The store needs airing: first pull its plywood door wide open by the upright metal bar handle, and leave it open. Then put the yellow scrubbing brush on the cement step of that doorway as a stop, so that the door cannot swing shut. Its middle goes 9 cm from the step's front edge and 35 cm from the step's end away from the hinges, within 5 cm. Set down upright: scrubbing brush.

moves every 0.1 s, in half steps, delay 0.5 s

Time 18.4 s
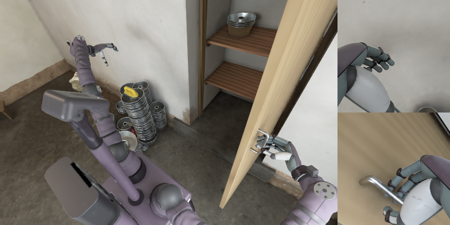C547 R577663349420514558558498581025t513521638i524562642m501560641r486569636l471570621e533684248 L378662549533589530447544427114t515524637i521391641m504391640r487390636l472389618e379650437

R509500486499502503500t501501500
R516502475
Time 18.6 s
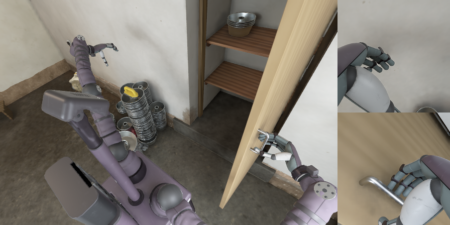C547 R577663349420514558558498581053t513508639i523575641m502575642r487578636l472583620e533684248 L378662549533589530447544427114t515524637i521391641m504391640r487390636l472389618e379650437

R526500463499502503500
R528500451
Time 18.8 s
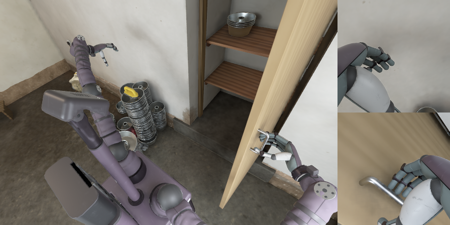C547 R577662349420514558558498581055t514507639i522577641m504577641r487577636l472580621e533684248 L378662549533589530447544427114t515524637i521391641m504391640r487390636l472389618e379650437

R526500438
R519500429
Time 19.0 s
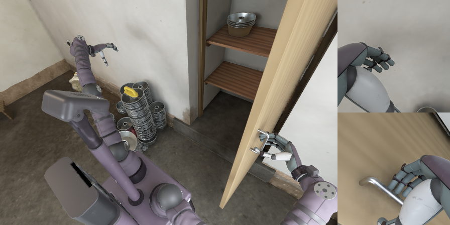C547 R577663348420514558558498581055t514507639i521577641m504577641r487577636l472580621e533684248 L378662549533589530447544427114t515524637i521391641m504391640r487390636l472389618e379650437

R507498428
R498498437
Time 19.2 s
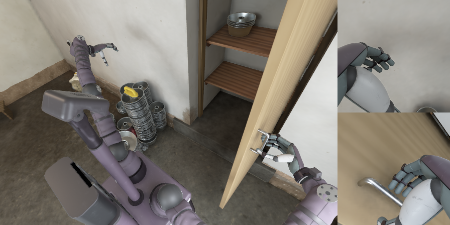C547 R579663346420513559559499581054t515508639i521577641m504577641r487577636l472580621e532684248 L378662549533589530447544427114t515524637i521391641m504391640r487390636l472389618e379650437

R494498451
R494500464
